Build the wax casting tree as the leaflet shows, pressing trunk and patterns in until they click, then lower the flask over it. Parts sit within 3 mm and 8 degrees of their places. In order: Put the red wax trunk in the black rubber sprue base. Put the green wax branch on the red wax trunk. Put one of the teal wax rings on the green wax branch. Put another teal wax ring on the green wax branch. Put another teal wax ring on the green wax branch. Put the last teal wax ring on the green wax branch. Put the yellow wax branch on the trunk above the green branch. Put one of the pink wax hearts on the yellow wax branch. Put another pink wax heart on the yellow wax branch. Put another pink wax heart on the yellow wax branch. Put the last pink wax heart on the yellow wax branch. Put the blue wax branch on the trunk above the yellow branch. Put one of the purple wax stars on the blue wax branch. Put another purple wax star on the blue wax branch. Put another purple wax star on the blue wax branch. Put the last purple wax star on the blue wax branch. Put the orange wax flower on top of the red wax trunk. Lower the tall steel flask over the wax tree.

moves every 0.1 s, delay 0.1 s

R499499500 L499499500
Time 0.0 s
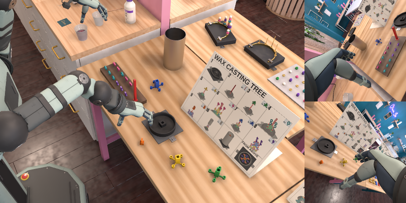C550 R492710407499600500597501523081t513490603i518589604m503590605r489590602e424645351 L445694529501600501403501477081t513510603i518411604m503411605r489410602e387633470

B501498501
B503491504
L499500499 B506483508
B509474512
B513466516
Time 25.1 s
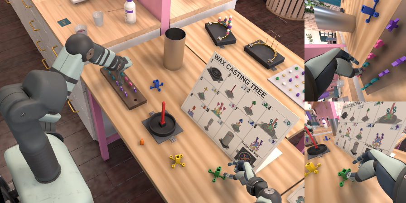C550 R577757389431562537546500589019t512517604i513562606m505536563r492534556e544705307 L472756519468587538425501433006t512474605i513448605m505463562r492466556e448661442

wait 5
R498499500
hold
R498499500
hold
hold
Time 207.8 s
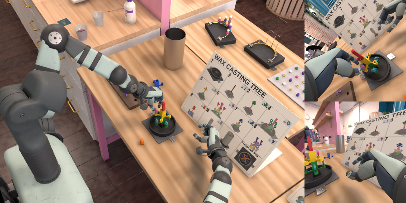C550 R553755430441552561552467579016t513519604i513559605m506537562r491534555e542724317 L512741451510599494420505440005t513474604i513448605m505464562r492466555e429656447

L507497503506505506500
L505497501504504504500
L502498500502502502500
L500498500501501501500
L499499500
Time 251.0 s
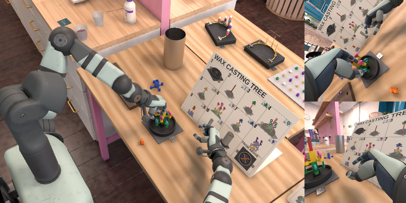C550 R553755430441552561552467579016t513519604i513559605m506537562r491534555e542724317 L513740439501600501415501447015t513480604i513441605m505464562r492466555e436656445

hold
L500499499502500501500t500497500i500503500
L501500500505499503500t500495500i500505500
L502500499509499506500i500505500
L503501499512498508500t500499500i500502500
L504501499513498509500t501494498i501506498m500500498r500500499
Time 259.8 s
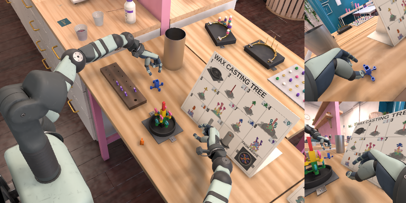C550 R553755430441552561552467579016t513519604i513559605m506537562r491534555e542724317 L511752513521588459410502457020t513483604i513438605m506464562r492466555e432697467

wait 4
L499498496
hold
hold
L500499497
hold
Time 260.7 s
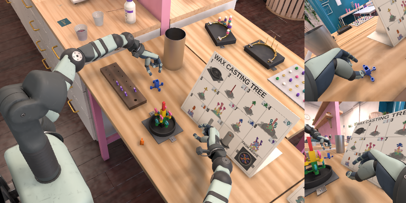C550 R553755430441552561552467579016t513519604i513559605m506537562r491534555e542724317 L511752512521589459410502457020t513483604i513438605m506464562r492466555e432697467

hold
L500506496
L501513494500500499500
L502517492
L503518491
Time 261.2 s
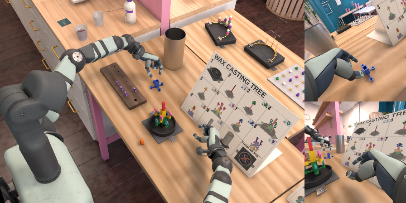C550 R553755430441552561552467579016t513519604i513559605m506537562r491534555e542724317 L511755511522588459410502457020t513483604i513438605m506464562r492466555e432698467

L503517491
L502514492
L501507495
L500501498
hold
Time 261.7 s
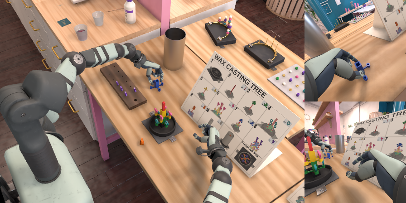C550 R553755430441552561552467579016t513519604i513559605m506537562r491534555e542724317 L513763508522588458410502457020t513483604i513438605m506464562r492466555e432701467

L499499498t500498500i500502500
Lt500495500i500505500
hold
Lt500496500i500505500
Lt500497500i500505500
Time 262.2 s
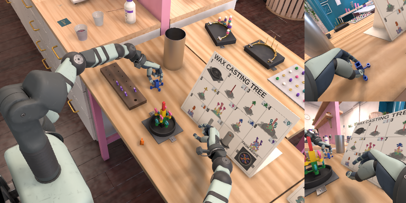C550 R553755430441552561552467579016t513519604i513559605m506537562r491534555e542724317 L513763508522588459410502457014t513479604i513442605m506464562r492466555e432701467

Lt500497500i500505500
Lt500497500i500505500
Lt500496500i500506500
Li500504500
Li501504498
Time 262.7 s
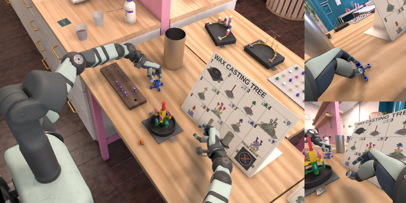C550 R553755430441552561552467579016t513519604i513559605m506537562r491534555e542724317 L513763508522588459410502457007t513475605i513448606m506464562r492466555e432701467

Lt500493498i501508497m500500498r500500498
Lt501489496i502511495m500500497
L499498498i502510496r500500497
L499492498t501488497i502511497m500500497
L500484496r500500498
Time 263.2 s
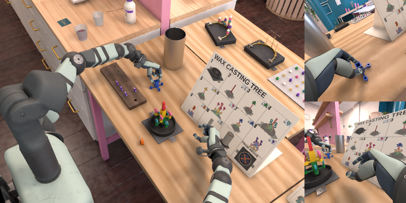C550 R553755430441552561552467579016t513519604i513559605m506537562r491534555e542724317 L513763508522588458410502457005t513475604i513450605m506464560r492466553e432701467

L501475485m500500497r500500498
L502469474500499500500
L503466466500498500500m500500497r500500498
L504466461500498500500
L505467459500498500500m500500498r500500498
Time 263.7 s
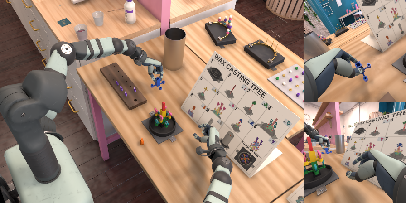C550 R553755430441552561552467579016t513519604i513559605m506537562r491534555e542724317 L514749497523588459411502455005t513474604i514450606m506464555r492466550e424690467

L505468460500497500500
L506468460
L506468460500498501500m500499499r500499499
L507467459500498501500
L506468459500498500500
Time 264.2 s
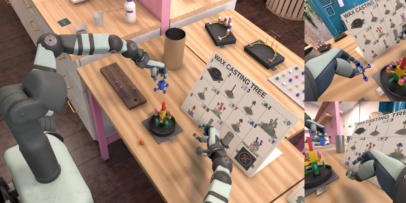C550 R553755430441552561552467579016t513519604i513559605m506537562r491534555e542724317 L517732476525588460413502450005t513474604i514450606m506463553r492465548e417677464

L504470458500498500500
L502473457500498500500r500499499
L501478459500498500500
L499485464500498500500
L499495475
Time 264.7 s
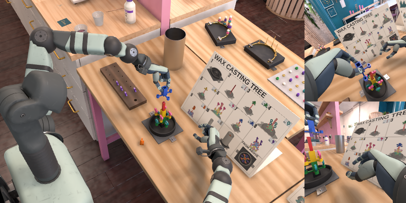C550 R553755430441552561552467579016t513519604i513559605m506537562r491534555e542724317 L519718454526588462415502447006t513474604i514450606m506463553r492464547e415667458

L499504487
L499505495
hold
hold
hold
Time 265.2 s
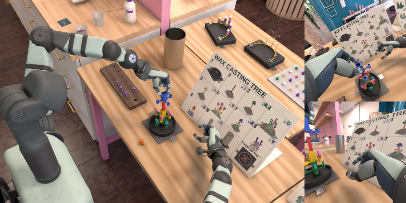C550 R553755430441552561552467579016t513519604i513559605m506537562r491534555e542724317 L519719449527588462416502447006t513474604i514449606m506463553r492464547e415665457

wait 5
L499500500
hold
hold
hold
L499503499500498500500
L498508499500497500500
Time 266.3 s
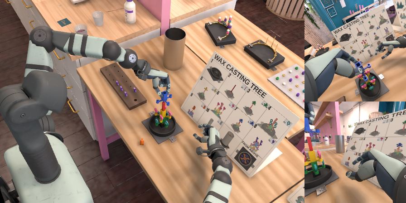C550 R553755430441552561552467579016t513519604i513559605m506537562r491534555e542724317 L519719450527588462415502447006t513474604i514449606m506463553r492464547e415666457

L498510499500497500500
L498510499
L499510499
L499508499t502489497
L499504500
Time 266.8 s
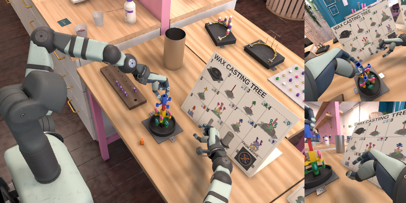C550 R553755430441552561552467579016t513519604i513559605m506537562r491534555e542724317 L518724450528588462417502444006t513474604i514449606m506463553r492464547e415667458

hold
hold
hold
hold
L499506499
